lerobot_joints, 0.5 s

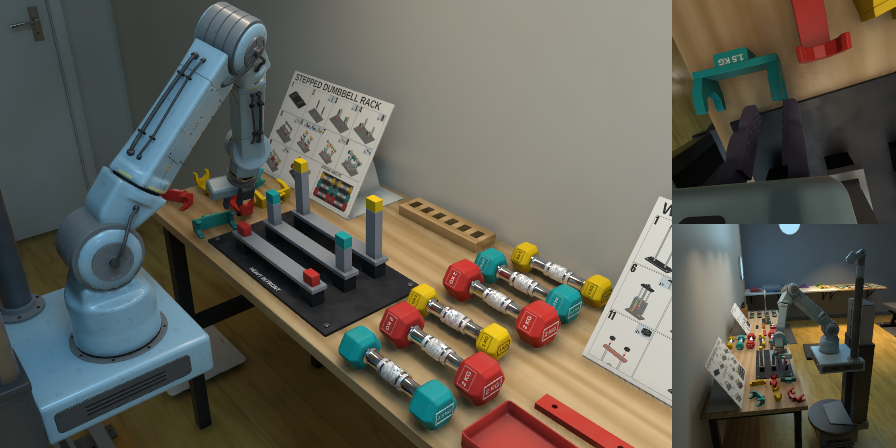R joints 1 40 33 122 31 10 86, 458 271 77, 6 49 -87, 99 -13 -1, 22. Torso joints 510. Base. Camera -183 -962 745, 53 70 -47, 79 -61 -2
{"j1.pos": 0.6, "j2.pos": 40.1, "j3.pos": 33.0, "j4.pos": 122.2, "j5.pos": 30.7, "j6.pos": 9.8, "j7.pos": 86.0, "grip.pos": 30, "t1.pos": 509.6, "forward.pos": 0.0, "left.pos": 0.0, "turn_left.pos": 0.0}

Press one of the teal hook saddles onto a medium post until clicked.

{"j1.pos": 1.6, "j2.pos": 41.6, "j3.pos": 34.3, "j4.pos": 122.1, "j5.pos": 31.3, "j6.pos": 8.2, "j7.pos": 85.6, "grip.pos": 30, "t1.pos": 509.7, "forward.pos": 0.0, "left.pos": 0.0, "turn_left.pos": 0.0}
